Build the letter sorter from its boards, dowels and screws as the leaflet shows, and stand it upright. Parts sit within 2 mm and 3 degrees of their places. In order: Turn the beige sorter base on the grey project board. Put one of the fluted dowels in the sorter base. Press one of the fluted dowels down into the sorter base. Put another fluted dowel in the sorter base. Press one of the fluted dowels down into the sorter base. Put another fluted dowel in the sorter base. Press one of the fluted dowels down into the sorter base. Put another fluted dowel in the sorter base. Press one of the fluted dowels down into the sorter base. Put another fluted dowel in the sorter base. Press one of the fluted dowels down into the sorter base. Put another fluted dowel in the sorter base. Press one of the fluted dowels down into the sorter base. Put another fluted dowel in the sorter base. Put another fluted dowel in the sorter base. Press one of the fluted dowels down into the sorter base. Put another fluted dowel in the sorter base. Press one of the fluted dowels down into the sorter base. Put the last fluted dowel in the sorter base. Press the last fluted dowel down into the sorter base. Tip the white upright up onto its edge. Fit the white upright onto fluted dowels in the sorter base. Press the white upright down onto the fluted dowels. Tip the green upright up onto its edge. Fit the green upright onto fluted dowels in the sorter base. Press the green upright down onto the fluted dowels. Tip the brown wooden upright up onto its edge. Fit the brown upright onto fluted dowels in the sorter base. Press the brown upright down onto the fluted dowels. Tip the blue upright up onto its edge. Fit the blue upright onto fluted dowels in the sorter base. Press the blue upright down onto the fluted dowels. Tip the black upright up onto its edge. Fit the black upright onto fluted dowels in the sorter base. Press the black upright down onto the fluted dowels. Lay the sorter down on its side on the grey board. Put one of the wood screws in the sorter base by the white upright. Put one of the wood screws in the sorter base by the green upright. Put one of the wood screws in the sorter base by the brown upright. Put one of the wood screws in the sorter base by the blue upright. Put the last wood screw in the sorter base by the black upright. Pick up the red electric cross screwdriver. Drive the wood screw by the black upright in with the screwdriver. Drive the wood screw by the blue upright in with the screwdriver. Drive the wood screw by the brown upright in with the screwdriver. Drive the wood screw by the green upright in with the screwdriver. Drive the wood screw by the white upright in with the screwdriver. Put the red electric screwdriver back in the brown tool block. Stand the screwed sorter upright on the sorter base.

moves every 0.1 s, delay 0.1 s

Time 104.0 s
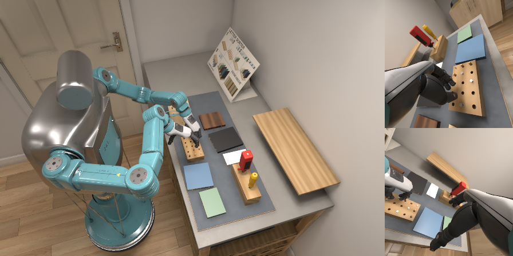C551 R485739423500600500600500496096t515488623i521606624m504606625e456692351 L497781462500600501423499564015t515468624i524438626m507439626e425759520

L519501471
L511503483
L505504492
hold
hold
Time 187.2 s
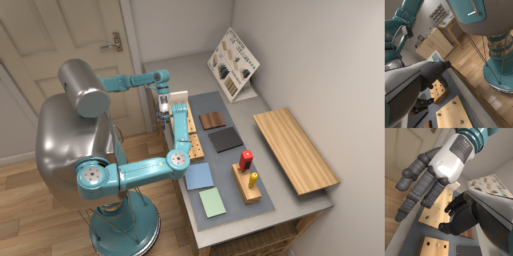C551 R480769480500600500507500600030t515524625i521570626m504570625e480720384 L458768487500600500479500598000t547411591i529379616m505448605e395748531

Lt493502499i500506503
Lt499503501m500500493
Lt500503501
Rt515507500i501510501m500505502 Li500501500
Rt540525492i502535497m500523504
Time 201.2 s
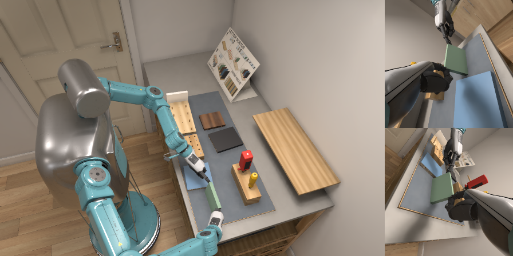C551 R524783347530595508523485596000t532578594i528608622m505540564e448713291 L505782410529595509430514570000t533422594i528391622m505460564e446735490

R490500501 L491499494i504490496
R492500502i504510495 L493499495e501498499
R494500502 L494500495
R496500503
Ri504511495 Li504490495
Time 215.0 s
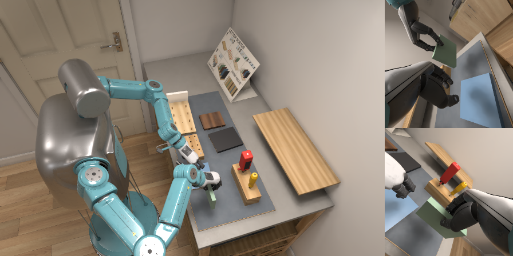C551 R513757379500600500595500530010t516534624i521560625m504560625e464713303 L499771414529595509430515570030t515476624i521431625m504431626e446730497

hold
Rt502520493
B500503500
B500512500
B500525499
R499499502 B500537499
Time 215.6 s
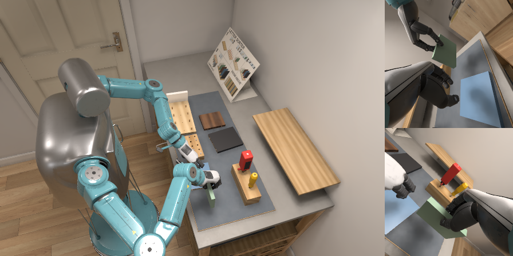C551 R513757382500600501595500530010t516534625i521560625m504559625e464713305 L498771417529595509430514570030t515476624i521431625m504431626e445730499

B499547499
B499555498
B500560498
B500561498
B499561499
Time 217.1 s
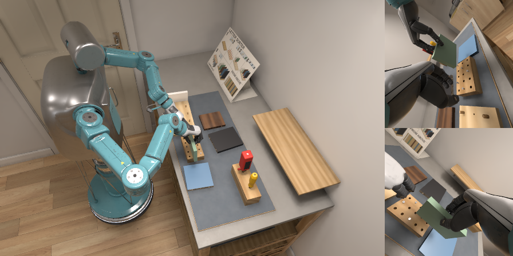C551 R496757439500600500596500529010t516534625i521560625m504559625e445713364 L482771475530595509431515571030t515476624i521431625m504431626e429730558

hold
hold
R499500505500497500500 L498500507500499500500
R497501513500494500500 L496500517499497499500
R495501523500490500500 L494500531498495499500
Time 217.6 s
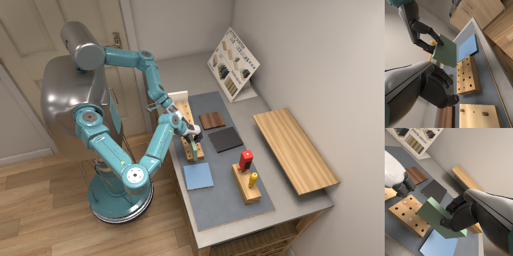C551 R495757441500600500595500531010t516534625i521560625m504559625e446713364 L481771477530595509431515570030t515476624i521431625m504431626e429730559

R493502531500486500500t500520493 L492500542497494499500
R492503536500484500500 L491500549497493498500
R491503539500482500500 L490500553497492498500e470500543
R491503540500482500500 L489500554497491498500e468497542
R491502540500482500500 L489500553497492498500e465496539
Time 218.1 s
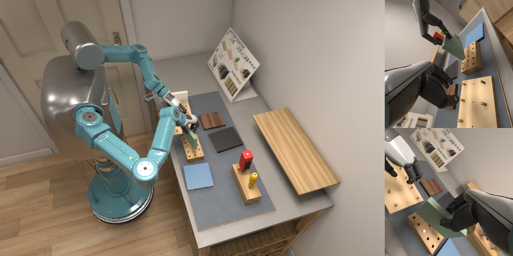C551 R491759459500600500583500556010t516534625i521560625m504559625e452716373 L477771501532594508423521560030t515476624i521431625m504431626e418732578

R491503539501482500500 L489501553498492499500e462495536
R491503539501482500500 L489500553498492499500e459492534
R491503539500481500500 L489501553497492498500e457490531
R491503540500481499500 L490500553497492498500
R492503540501482499500 L491502551496490498500
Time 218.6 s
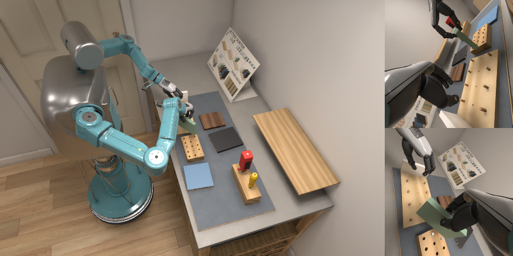C551 R487760480500600500559500580010t516534625i521560625m504559625e460719387 L471771529534594507416527547030t515476624i521431625m504431626e397729597

R491503539501482500500 L492504549495488497500
R491502539500482500500e510499533 L493509547495486497500
R491502540500482500500e509498535 L494514546495485497500
R491503540500482500500 L495519544495486497500
R491503539501482500500 L495521541496488497500
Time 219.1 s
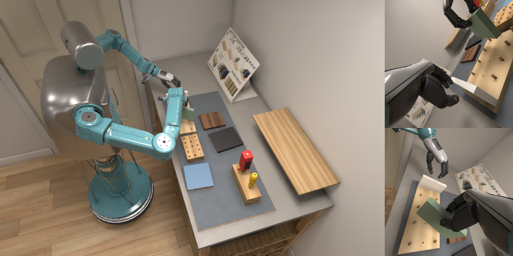C551 R482762501500600500530500595010t516534625i521560625m504559625e466720404 L468776555537593507409534523030t515476624i521431625m504431626e376726606

R491503539501482500500 L495518531497491498500
R492503539500482500500 L496513520498494498500
R492503539500482500500 L499506510
R491503538500482499500 L500502503500499500500
R492505533501485499500
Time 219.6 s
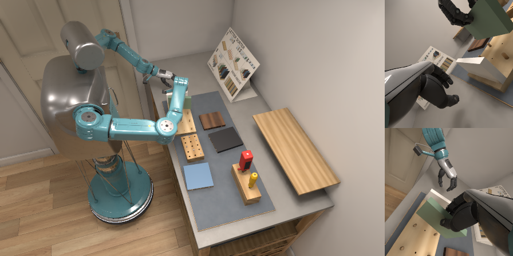C551 R478764522500600500497500600010t516534625i521560625m504559625e467721426 L466782567539592508408538511030t515476624i521431625m504431626e368726607

R494507526501488500500
R497510515500493500500
R498511507500497500500
R500509502500499499500
R500506501
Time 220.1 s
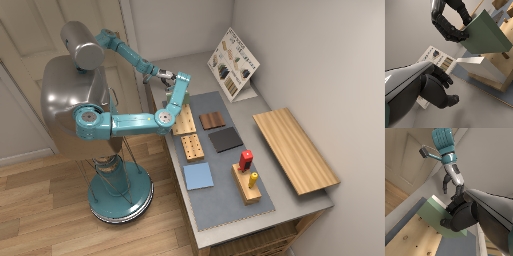C551 R475769532500600500481500598010t516534625i521560625m504559625e464723440 L466782567539592508408538511030t515476624i521431625m504431626e368726607

hold
hold
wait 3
R500500499
R500500498 L500500499
hold
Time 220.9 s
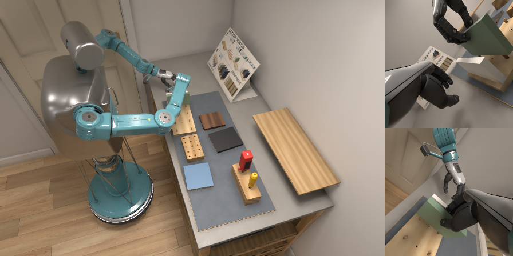C551 R475770532500600500481500598010t516534625i521560625m504559625e463724440 L466782566539592508408538511030t515476624i521431625m504431626e368726607

hold
hold
R500500501499498501500
R500500502499497501500
R500500503498497500500
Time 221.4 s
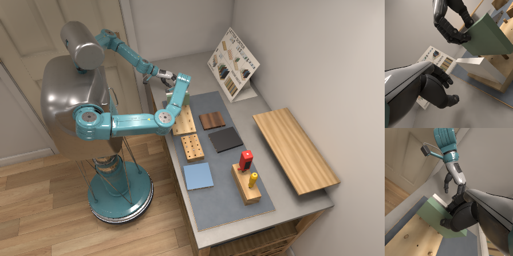C551 R475770531500600499479501598010t516534625i521560625m504559625e463724440 L466782566539592508408538511030t515476624i521431625m504431626e368726607

R501500502498497500500
R500500501
hold
R500500500
Ri499488496m500489495
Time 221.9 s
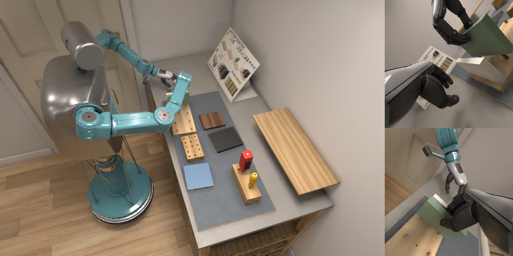C551 R475770532500600497476503597010t516534625i521560625m504559625e462723443 L466782566539592508408538511030t515476624i521431625m504431626e368726607

hold
R500500500
R500501500
R501503500500500499500
R501505500
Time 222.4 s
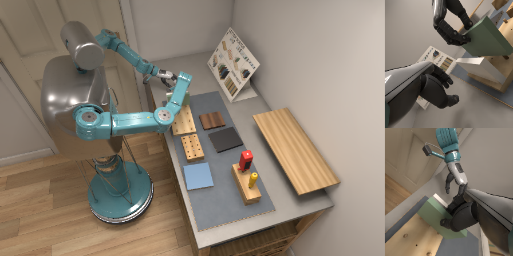C551 R476771532500600497476503597010t516534625i521560625m504559625e462723443 L466782566539592508408538511030t515476624i521431625m504431626e368726607

R500506500
R500507500
R500506500
R500507500
R501508500499500500500
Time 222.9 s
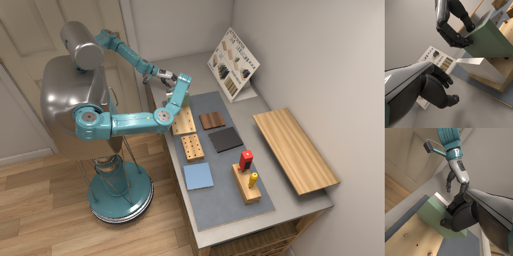C551 R476773532500600497476503597010t516534625i521559625m504559625e462724443 L466782566539592508408538511030t515476624i521431625m504431626e368726607

hold
hold
hold
R500504500t500511497i500494498m501495498e501498499
R500501500t500501500i500499500m500499500
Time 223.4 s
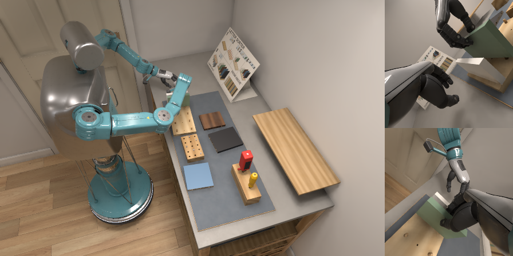C551 R476773532500600497476503597010t516533625i521559625m504558625e462724444 L466782566539592508408538511030t515476624i521431625m504431626e368726607

R500500500500500500500t500499500i500501500m500501500
R500500500t500499500i500502500m500502500
R500494500t500499500i500503500m500502500
R500487500t500498500i500503500m500503500
R500483500t500492499i500508500m500508500
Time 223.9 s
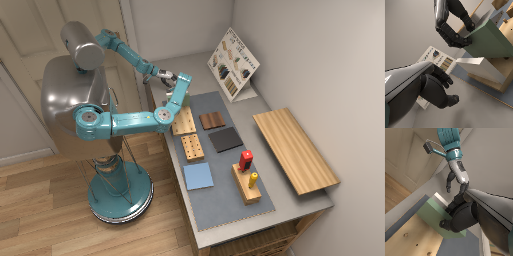C551 R476772532500600497476503597016t516530625i521562625m504561625e462723443 L466782566539592508408538511030t515476624i521431625m504431626e368726607

R501484500t500493499m500508500 L500499499
R504490498t500496499 L499497494500501502500
R508496497501501500500 L498493487499501504500
R514499495 L498487477499502507500
R518500493501502500500 L497482469499504510500e521493499
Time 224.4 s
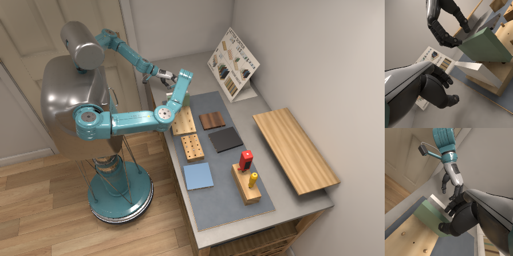C551 R478766531500600498477502597030t516524624i521569625m504569625e463720443 L465780563535593507407534511030t515476624i521431625m504431626e369726607

R520501493502502500500 L496478462498506513500
R517502493502502500500 L494476458498506514500
R511503495 L494476457498506515500
R506502498500501500500 L494477458499506514500
R503501500 L495482464499505512500
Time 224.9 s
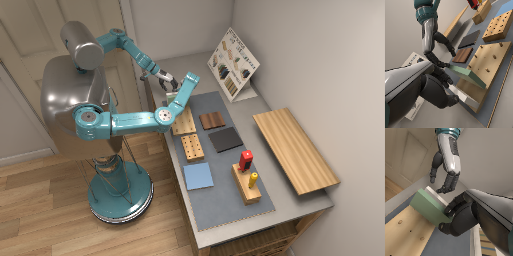C551 R486767528500600500480500598030t516524624i521569625m504569625e464720441 L462769542513599502403512521030t515476624i521430625m504431626e384723604

L496488471499504510500
R500500500 L498497482499503506500
L500504491499501503500
L500506497
R500501500 L500506499
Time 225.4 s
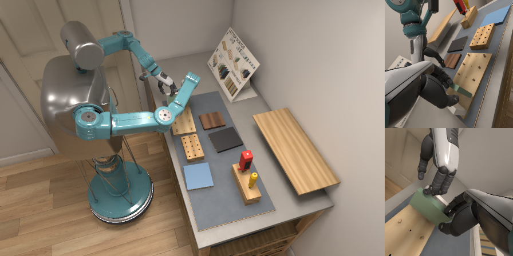C551 R487767528500600500480500598030t516524624i521569625m504569625e464720441 L460766531500600500403500526030t515476624i521430625m504431626e397723599

R500504500 L500507500
R500508500 L500509500
R500511499 L499510500
R500514499 L499513501
R501517498 L499516501
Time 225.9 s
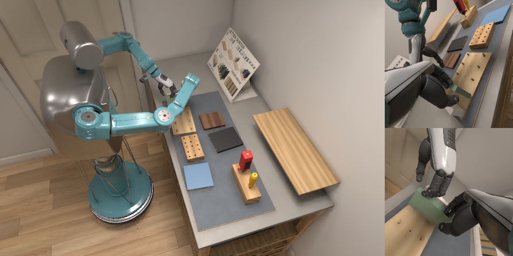C551 R486768529500600501480499598029t516524624i521568625m504568625e463721441 L460768530502600500403502526030t515476624i521431625m504432625e396725599

R501519498i501502501m500502501 L499518501
R501521498 L498520502i501499501m500498501e499504500
R501523497i501503502m500503502 L498521502i501498502m500497502
Ri501504502m500504502 L497520502m500496502
R501520497m500505502 Li501497502
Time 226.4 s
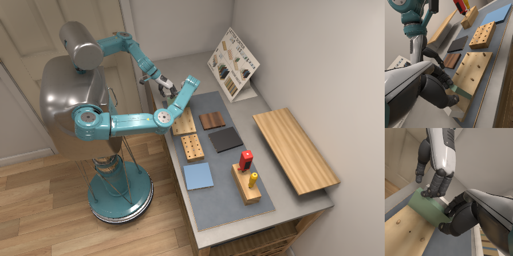C551 R486770529500600503481497598027t516524624i521567624m504567624e463723441 L460771530504600499403504526028t515476624i521433624m504433624e396726599

Ri501506502 Li501496502m500495502
Rm500506502 Li501496502m500495502
Ri500507503 Li501495502m500494502
R501521497m500507503 L498519502
R501522497i500508503 L498521502
R501524497i501509502 L498523502i501494502m499495502
R501526497 L497524502m499494502
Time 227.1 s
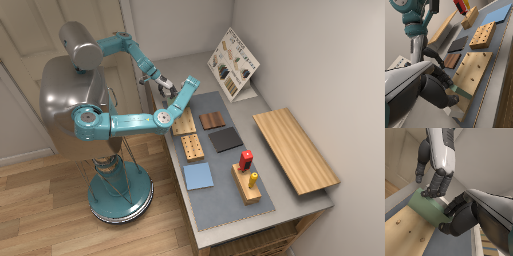C551 R486771529500600504480496598028t516524624i521566625m504569625e463724441 L460771530505600499403505526029t515476624i521433625m504432625e395726599

R501526497i501510502m500505502 L497524502
Ri501511502 Li502493502
Rm500506502 Li502492502
Ri501512502
Ri501513502m499506502
Li502491503m500494503
R501524497i501513503
Ri501514503 Li503491503
Li503490501
Li503490501
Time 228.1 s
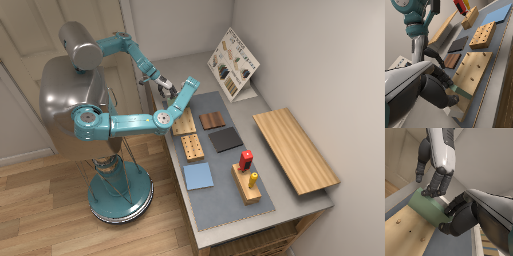C551 R486771529500600504480496598030t516524624i521568625m504571625e463724441 L460771530506600499403506525030t515476624i521432625m504430625e395727599

Ri502514502m500504502 Lm500495502
Ri502515502
R501520498 L498519501i503490502
R501513498 L499512501i502489502
R500506499m499502502 L499505501
R500499500m499501502e501492502 L500498501m499497502
R500490501e502488502 L501489500i500497501
R500479501i500505500m500499501e503485501 L501478500i499506499m499499501
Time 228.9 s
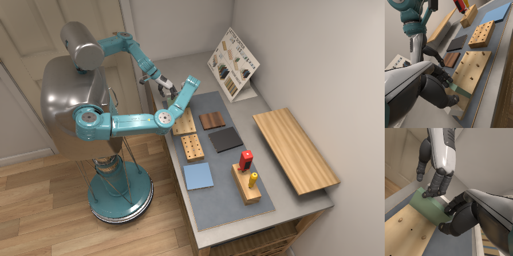C551 R487771528500600501480499598035t516524624i522576627m504573627e463723441 L460771530502600500403502526036t515476624i523422627m504428626e396726599

R499478500i499491499m501497499 L500478499i498508499m500503499
Ri499488498m501497498 L500489500i499506498m501504498
R500499500 Li499503499
Rm500499499 L500501501
R500501500
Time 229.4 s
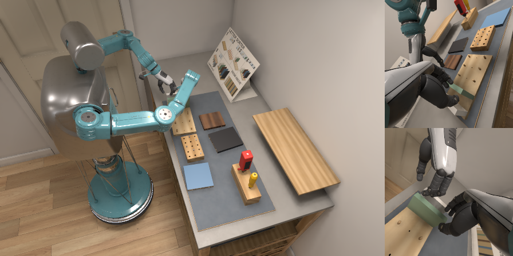C551 R486763528500600500480500598031t516524624i522571625m504570626e464718441 L460763530500600500403500526031t515476624i521430625m504430626e398722599

hold
hold
hold
R500502500 L501502500
hold
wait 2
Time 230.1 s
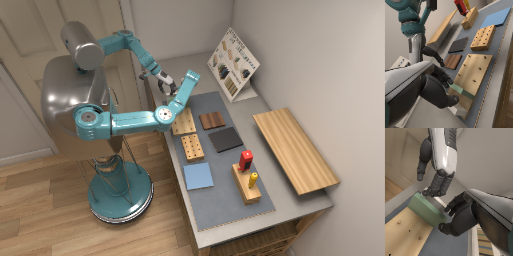C551 R487764528500600500480500598031t516524624i522570625m504569625e464719441 L460764531500600500403500526031t515476624i521430625m504430625e398722599

B502496500
B509486500
B517474500
R503502498 B524463500
B528457500
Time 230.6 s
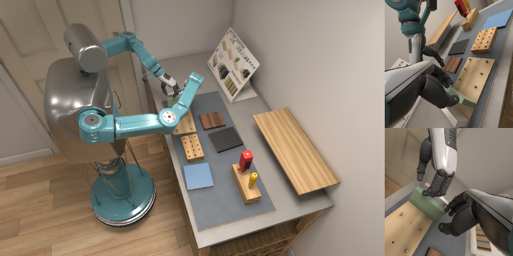C551 R493764522500600499480501598031t516524624i522570625m504569625e469719436 L467764524501600500403501526031t515476624i521430625m504430625e403722595

B529457500
B525463500
B518473500
B509486500
hold
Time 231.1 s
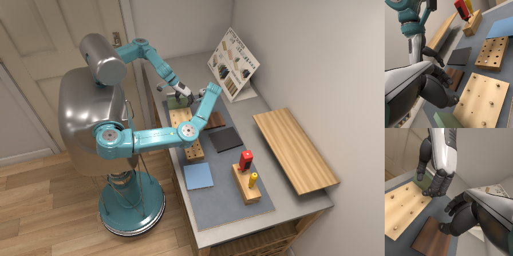C551 R512764506500600500480500598031t516524624i522570625m504569625e488719420 L485764508500600500403500526031t515476624i521430625m504430625e422722578

hold
hold
hold
hold
hold
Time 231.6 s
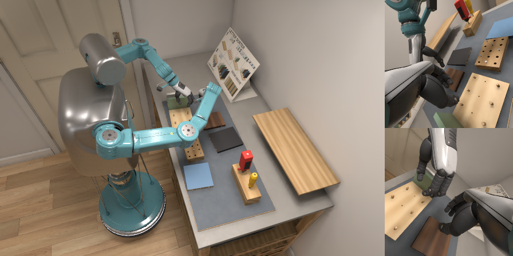C551 R511764506500600500480500598031t516524624i522570625m504569625e489719419 L484764508500600500403500526031t515476624i521430625m504430625e422722577

hold
Lt506497501i500495501m500499500
Lt530484497i502473499m499486504
Lt547464484i504447488m499463503
Lt544447468i505441476m500435488
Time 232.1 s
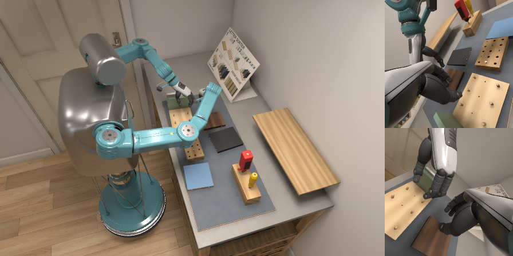C551 R511764506500600500480500598031t516524624i522570625m504569625e489719419 L484764508500600500403500526036t536467624i522412626m504421628e422722577

Lt517441457i503460477m501436474
Lt492453464m501459476
Lt487476482i501492492m500489492
Lt490493497i501497498m500503502
Lt495504507i502507507m500532518
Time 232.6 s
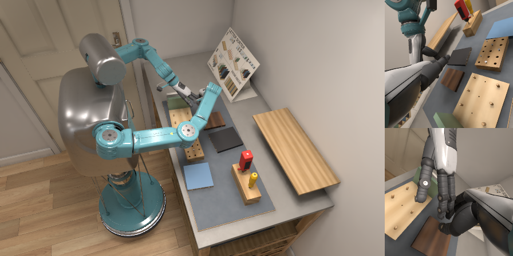C551 R511764506500600500480500598031t516524624i522570625m504569625e489719419 L485764508500600500403500526028t561399576i526360600m504352607e422722577

Lt492512514i502516514m501584509
Lt484517515i502526518m501599466
Lt477518511i501521513m501567440
Lt483509504m500521451
Lt492506501i500506503
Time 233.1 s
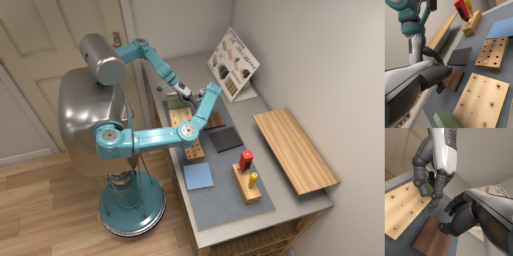C551 R511764506500600500480500598031t516524624i522570625m504569625e489719419 L484764508500600500403500526000t537417594i529386619m505460575e422722577

Lm500500494
Lt500503501
Rt505503501i500505501m500501500
Rt530517497i501524500m500514504
Rt548537484i503547491m500537503
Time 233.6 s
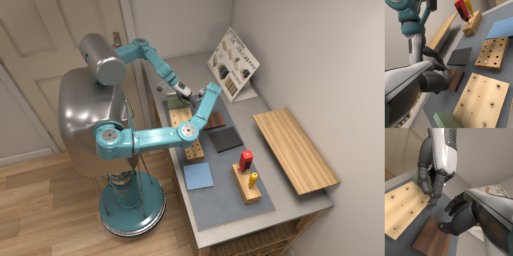C551 R511764506500600500480500598031t519526625i522574626m504571626e489719419 L484764508500600500403500526000t533422595i529390621m505460564e422722577

Rt544553467i504559476m500565488
Rt515559457i503543477m500565474
Rt494545464
Rt486524482i501509492m500511492
Rt490508495i501503496m500497502
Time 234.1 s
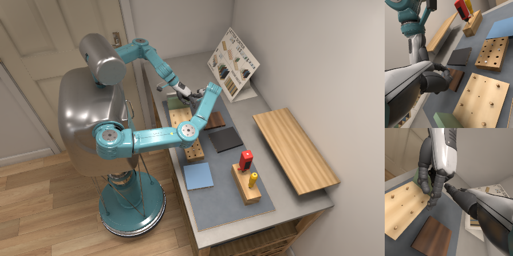C551 R511764506500600500480500598031t564598577i526638602m504650606e489719419 L485764508500600500403500526000t533422595i529390622m505460564e422722577

Rt493498506i502494506m500473516
Rt493489513i502481516m501419511
Rt486482516i502476518m501400470
Rt480482512i502483511m501428443
Rt483487506i501489506
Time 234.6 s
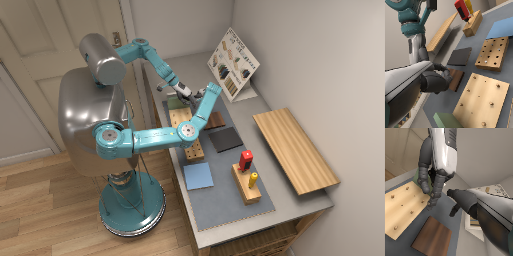C551 R511764506500600500480500598000t546588591i529620617m505549601e489719419 L485764508500600500403500526000t533422595i529390622m505460564e422722577

Rt491496500i500492503
Rt497498500m500500493
Rt499497501m500501495
R499502499500502500500t500497501 L499499505
R498505498500504500500 L497497512
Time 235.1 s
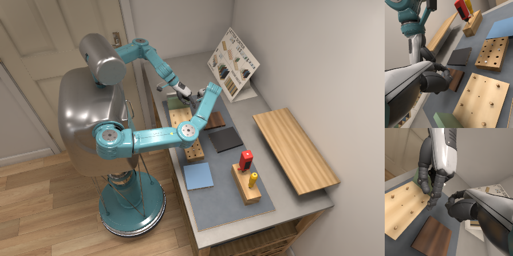C551 R511764506500600500480500598000t533579594i529610621m505540565e489719419 L484764509500600500403500526000t533422595i529390622m505460564e422722577

R495510496500508500500t500499500 L493494525
R492515495500512500500 L490491538
R491518494500516500500 L494494541500500501500
R489521493500518500500 L503499537499500502500
R489522492500518500500 L519508527499500505500
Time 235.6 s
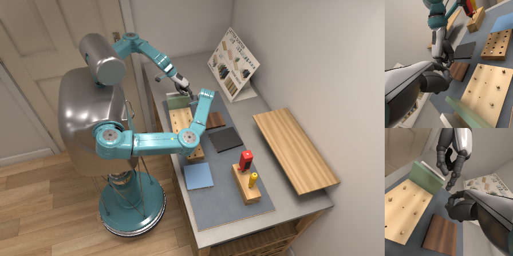C551 R507771504500600499501501600000t533578594i529610621m505540564e490722412 L482761525500600500403500526000t533422595i529390622m505460564e409717584

R490522491500518500500 L535516515498500507500
R490522492501518500500 L545523506498500508500
R489522492501518500500 L549526502498500509500e545510478
R489521492500518501500 L550527501498500509500
R490521493500517501500e495513495 L552527501498500508500
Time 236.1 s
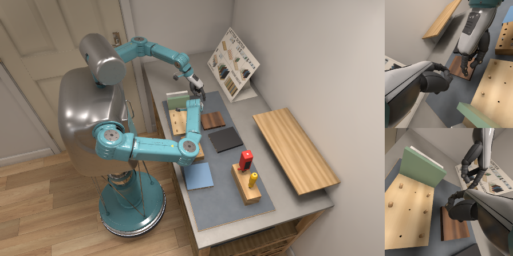C551 R502783499500600500534500594000t533578594i529610621m505540564e489729405 L501771530485599496404487526000t533422595i529390622m505460564e421720578

R493520495500513500500 L550527501498500508500
R495518496500509500500 L547526501499500507500
R497514498500505500500 L538524500499500506500
R498509499 L527522499499500504500
R499505500 L516518500500500502500
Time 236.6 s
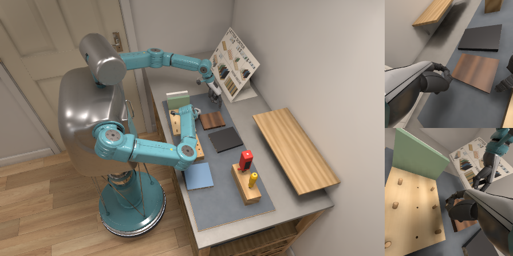C551 R499792497500600500550500587000t533578594i529610621m505540564e486736403 L524784531471595492407474528000t533422595i529390622m505460564e444724558

R500502500 L507512500
L502507500
hold
hold
hold
